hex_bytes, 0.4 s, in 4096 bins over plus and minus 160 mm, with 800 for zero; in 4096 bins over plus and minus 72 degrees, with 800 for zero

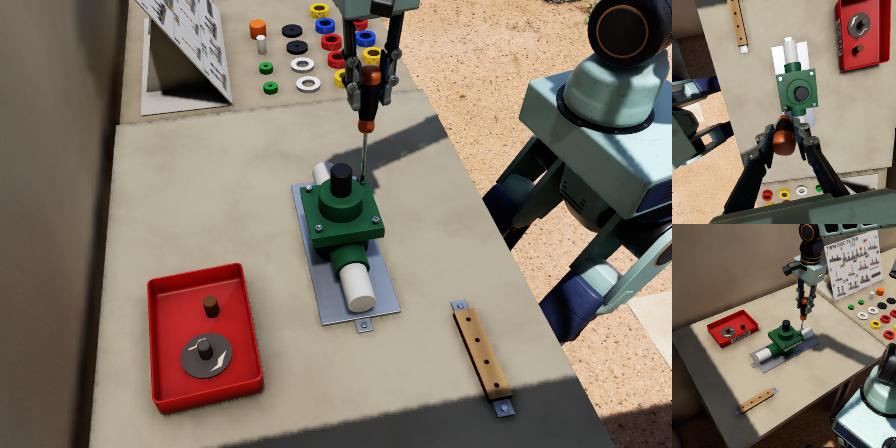R 48 452 659, 0 100 0, -95 0 -31, 30. Base. Camera 717, 0 74 67, 100 -1 0

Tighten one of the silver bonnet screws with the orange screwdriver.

8188208027FC7F7D54FFF800800800
